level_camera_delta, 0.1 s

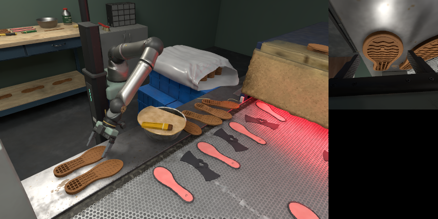R -295 706 761, -42 76 -50, 77 0 -64, 104. Base. Camera 733, 1 53 85, 100 -3 0

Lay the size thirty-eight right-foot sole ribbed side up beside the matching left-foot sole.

R503466502 B500500500
